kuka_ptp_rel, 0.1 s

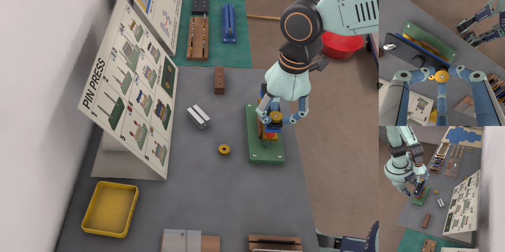R joints 17 -1 115 4 55 -131, 355 -107 147, 0 0 -100, -38 92 0, 32, tips 0 -24 146, 20 12 146, -21 12 145. Torso joints 155. Base. Camera 356 408 689, 25 -58 -78, -92 -39 0

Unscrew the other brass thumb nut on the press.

PTP_REL {A1 0.00, A2 -0.02, A3 0.01, A4 0.01, A5 -0.01, A6 11.92}
GRIP(34.6)
SET_thumb({thumb_x 0.0, thumb_y -1.4, thumb_z 0.8})
SET_index({index_x 1.2, index_y 0.2, index_z 0.6})
SET_middle({middle_x -1.2, middle_y 0.4, middle_z 0.7})
